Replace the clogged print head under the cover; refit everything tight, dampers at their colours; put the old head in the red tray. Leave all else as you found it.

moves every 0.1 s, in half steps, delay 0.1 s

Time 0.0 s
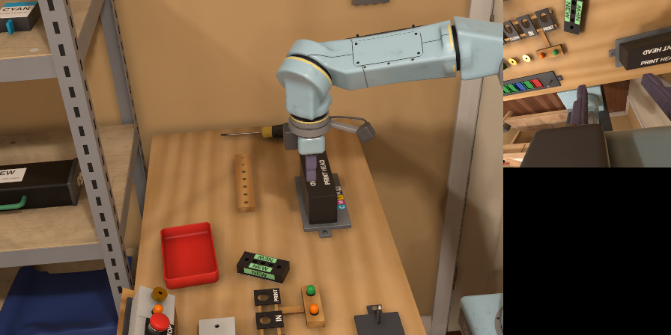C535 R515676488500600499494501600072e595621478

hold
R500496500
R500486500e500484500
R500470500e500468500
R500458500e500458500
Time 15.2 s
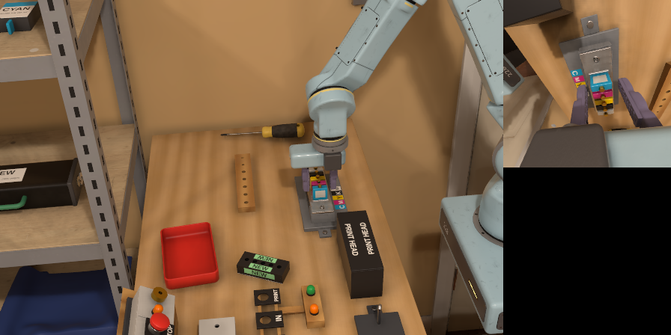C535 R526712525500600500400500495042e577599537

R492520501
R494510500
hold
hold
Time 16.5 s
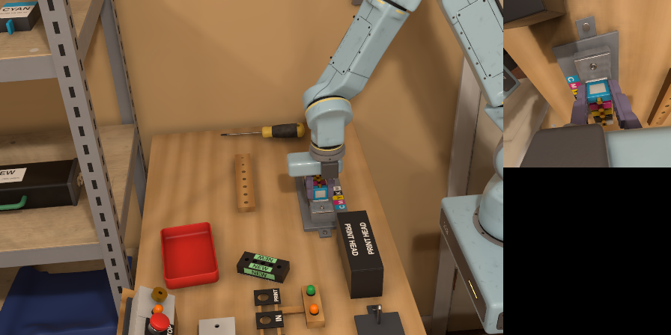C535 R525714525500600500400500495029e574600538

R502482500
R502468500
R500458500
R494452500
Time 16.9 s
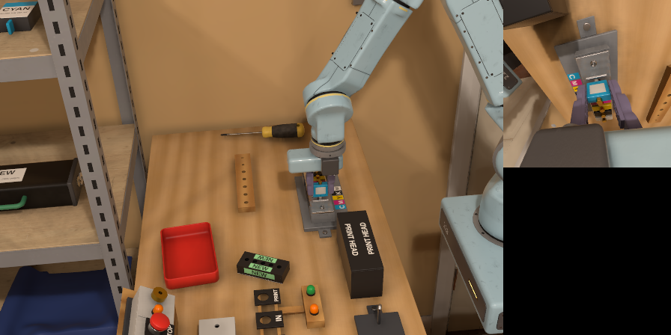C535 R525710525500600500400500495029e579598537

R486442501
R460458501
R430482498
R416504505
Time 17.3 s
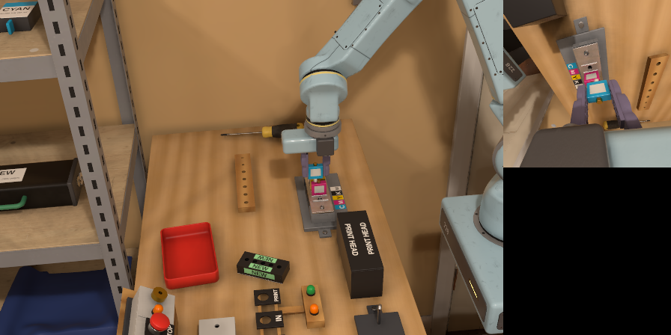C535 R519700525500600500400500495029e579598537

R415510513
R417514519
R417518523
R419524525502500500500
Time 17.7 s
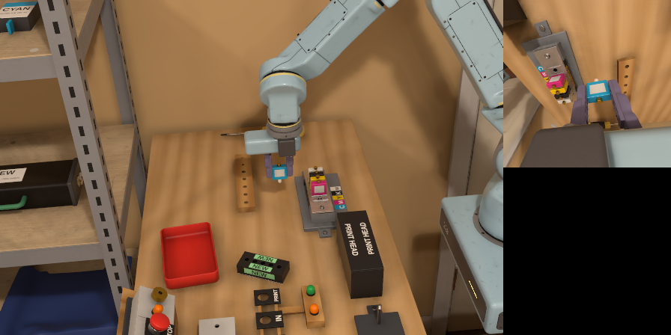C535 R500702528500600500400500495029e564607541

R427530523
R451540513
R476546507
R494540502
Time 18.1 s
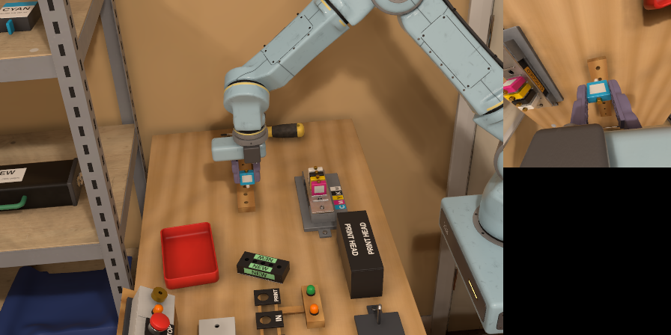C535 R487710532501600500400501495029e554616543

R498530500
R500514500
hold
hold
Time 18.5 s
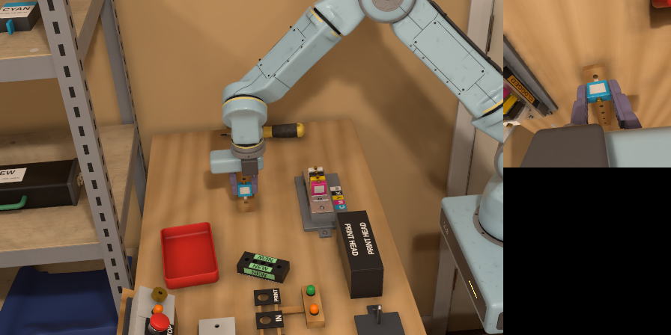C535 R486715532500600501400500495029e552618544

hold
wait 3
R500504498
R500510498
R500514498
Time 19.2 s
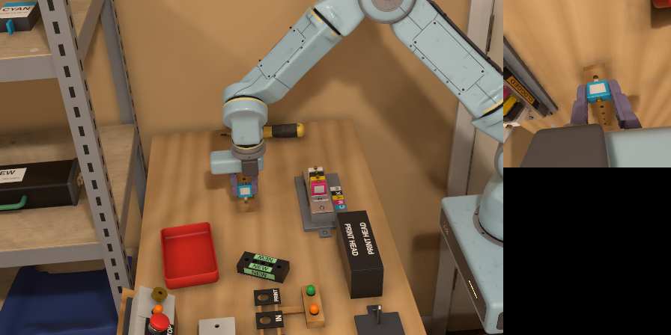C535 R487716532500600501400500495029e552618544

R500516500
R500518500
R500516500
R500510500
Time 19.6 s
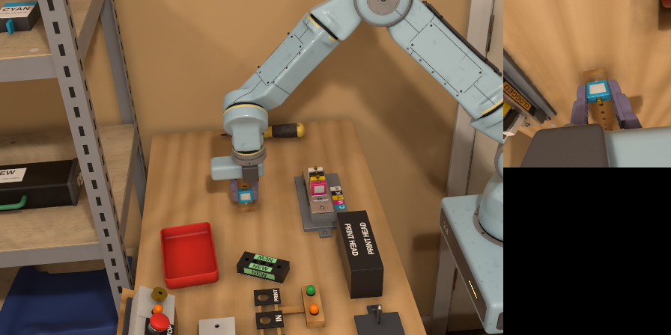C535 R487720532500600500400500495029e550620544

hold
hold
R500502500500500500513
hold
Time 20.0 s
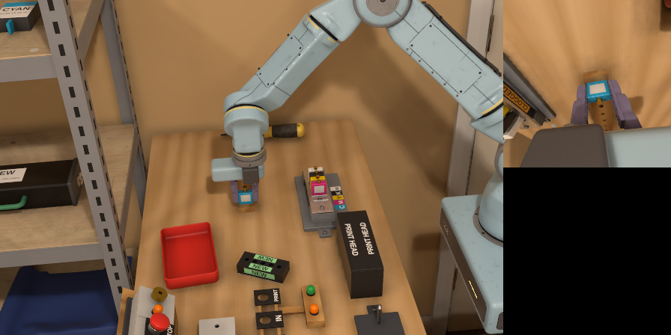C535 R487720532500600500400500495030e550620544

hold
hold
R502498500
R506498500
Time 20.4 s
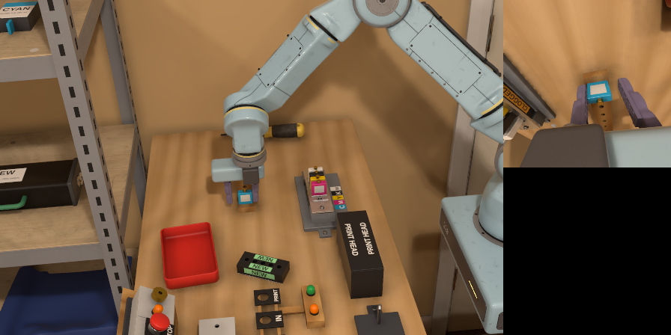C535 R487720532500600501400500495042e550620544

R506490500
R504478500
R504466500
R504456500
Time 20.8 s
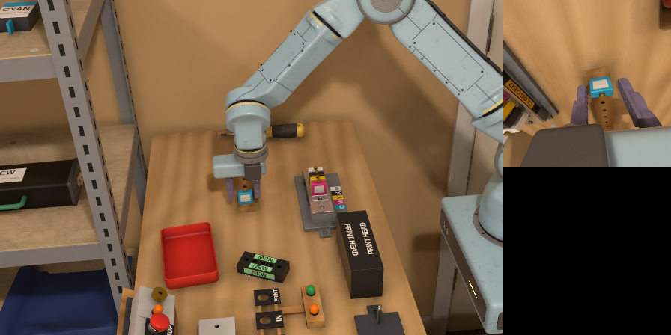C535 R488714532500600500400500495042e553617543

R522454497
R554462491e550460499
R575470487
R583476487
